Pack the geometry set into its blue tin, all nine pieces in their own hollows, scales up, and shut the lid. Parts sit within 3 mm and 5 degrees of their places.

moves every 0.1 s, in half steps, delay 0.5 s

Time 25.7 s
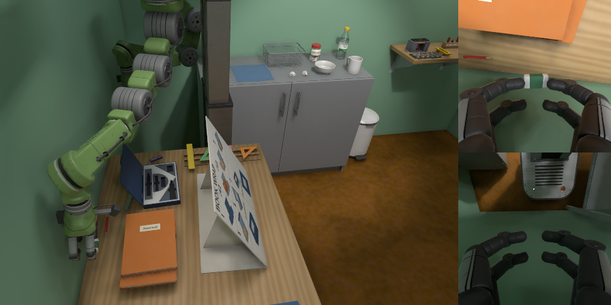C540 R383703593500600500517500401021t518482630i518518631m482518631r482482631e449658630 L411682367488599496526499404030t518524631i518478631m482481630r482521630e432622446

L523488559500502500500
L529490571
L534494583
L536498589
L537500590502502499500
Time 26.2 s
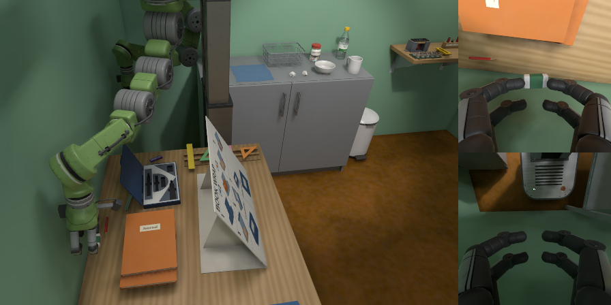C540 R383703593500600500517500401021t518482630i518518631m482518631r482482631e449658630 L413679372488599495526498404030t518524631i518478631m482481630r482521630e434628451

L537500590
Re500502500 L537500590e519514578
L538504592503502501500
L539512589
L536524586502504499500
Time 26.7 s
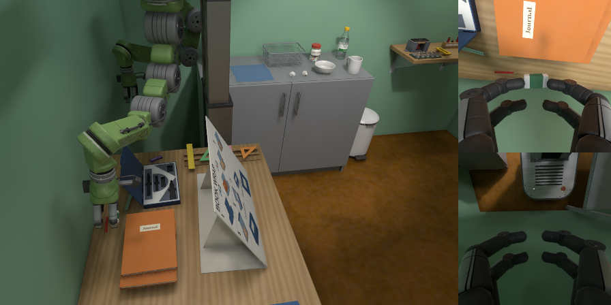C540 R383703593500600500517500401021t518482630i518518631m482518631r482482631e448658630 L421678393488599494525497403030t518524631i518478631m482480630r482521630e439641469

L534540578
Re500502500 L529556571e511524576
L523566559
L517566544502502499500
L512560533
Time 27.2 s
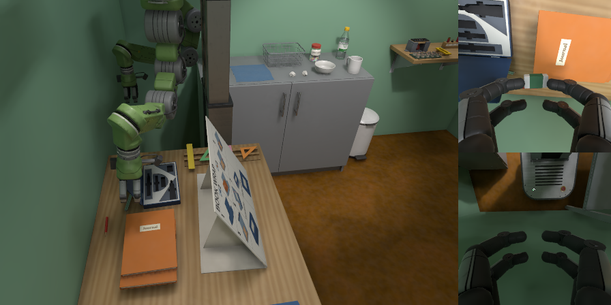C540 R383703593500600500517500401021t518482630i518518631m482518631r482482631e448658630 L431681416488599494524497403030t518524631i518478631m482480630r482521630e444647491

L509550525
L507536519
L506522513
L504510507
hold
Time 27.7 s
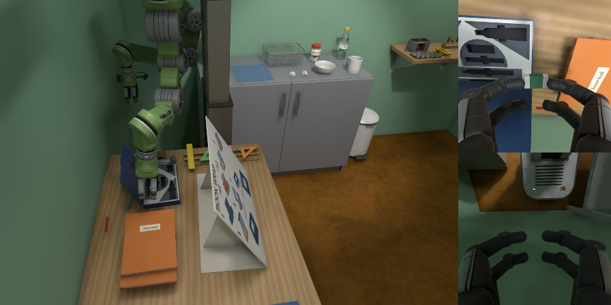C540 R383703593500600500517500401021t518482630i518518631m482518631r482482631e448659630 L436696430488599495522498403030t518524631i518478631m482480630r482521630e446655507

hold
hold
hold
L498500501
hold
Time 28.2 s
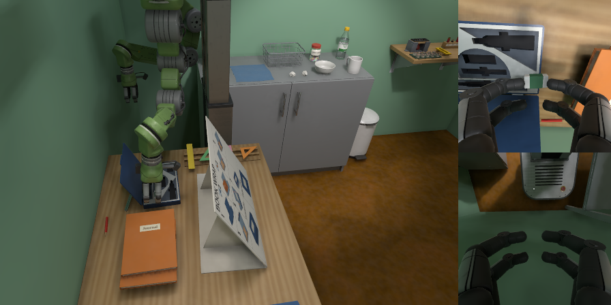C540 R383703593500600500517500401021t518482630i518518631m482518631r482482631e448659630 L438702432489599495522498403030t518524631i518478631m482480630r482521630e446658510

hold
L500498500
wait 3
L498498501
L494498502500502500500 B500500502
L491498501 B500500504
L489500502500502500500 B500500505
L487500501500502500500 B499499506
L484498501500504500500 B499499508
